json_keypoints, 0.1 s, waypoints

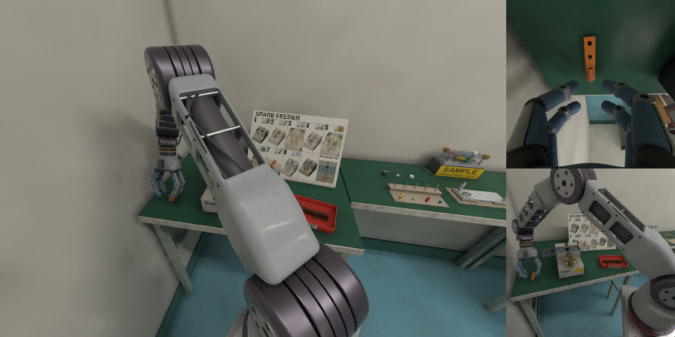R 876 -88 862, -21 39 -90, -87 -49 -1, 33, tips 18 -25 146, 18 24 146, -18 25 146, -18 -24 146. Base. Head -50 37. Camera 270 123 1388, 51 -62 -60, -77 -64 0
{"arm": {"points": [901.8, -134.0, 969.6, 899.1, -74.7, 862.0, 853.1, -100.9, 861.8], "thumb": [18.4, -24.6, 146.4], "index": [18.4, 24.4, 146.4], "middle": [-18.4, 24.6, 146.1], "ring": [-18.4, -24.2, 146.3]}, "base": [0.0, 0.0, 0.000], "head": [-0.881, 0.642]}

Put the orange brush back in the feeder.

{"arm": {"points": [901.7, -134.0, 964.6, 897.7, -75.5, 857.0, 854.6, -100.1, 856.8], "thumb": [18.4, -21.5, 146.3], "index": [18.4, 22.4, 146.4], "middle": [-18.4, 22.6, 146.1], "ring": [-18.4, -22.2, 146.3]}, "base": [-0.1, 0.1, 0.000], "head": [-0.865, 0.644]}
